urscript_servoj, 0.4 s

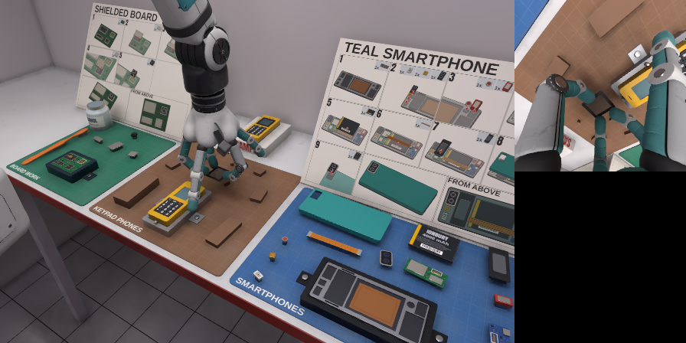R joints 19 41 112 -1 26 -88, 516 -158 41, 1 -1 -100, 35 94 -1, 32, tips 0 -26 133, 104 -34 137, 13 18 132, -14 19 132, -103 -34 136. Torso joints 693. Camera -36 -399 472, 78 22 -58, 26 -96 -1
servoj([0.3309, 0.7216, 1.9536, -0.0155, 0.4568, -1.5315])
rq_move(203)
set_thumb([0.000, -0.026, 0.133])
set_index([0.104, -0.034, 0.137])
set_middle([0.013, 0.018, 0.132])
set_ring([-0.014, 0.019, 0.132])
set_little([-0.103, -0.034, 0.136])
set_torso([0.693])

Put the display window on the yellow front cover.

servoj([0.2732, 0.6513, 2.1493, -0.0190, 0.3394, -1.5022])
rq_move(208)
set_thumb([0.000, -0.025, 0.131])
set_middle([0.012, 0.017, 0.132])
set_ring([-0.014, 0.019, 0.131])
